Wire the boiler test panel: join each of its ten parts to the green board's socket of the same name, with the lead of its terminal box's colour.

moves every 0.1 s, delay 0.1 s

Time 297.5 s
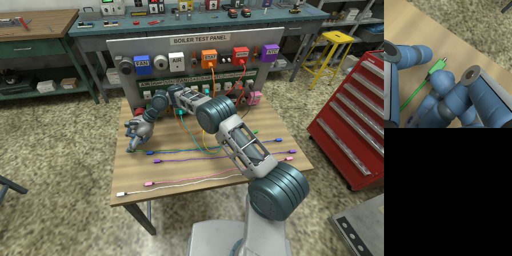C550 R432665367440575473489526596006t500461657i477500598m500486635r499500651e520595345 E509550

R500501501
R500507500
R500514499
R501518499
R501517500
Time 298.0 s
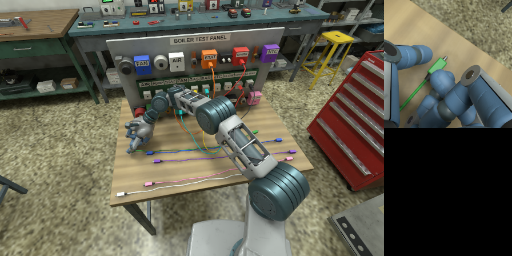C550 R432668367440575473489526596006t500461657i477500598m500486635r499500651e520597345 E509550

R500510500
R500504500
hold
hold
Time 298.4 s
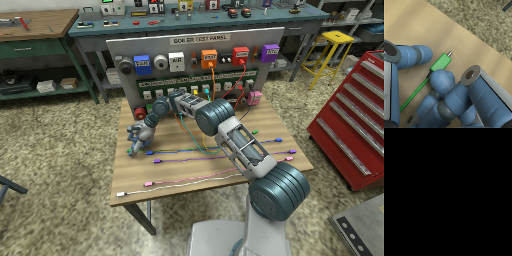C550 R432672367440575473489526596006t500461657i477500598m500486635r499500651e520599346 E509550

Rt500514503
Rt500516501
Rt500525494
Rt500530486
Rt500532482r504500497
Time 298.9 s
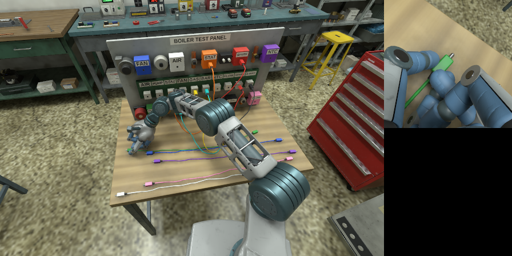C550 R432672367440575473489526596000t500472659i477500598m500486635r499500651e520599345 E509550

Rt500532482r507500495
Rr510500493
Rt500531482r513500490
Rr515500488
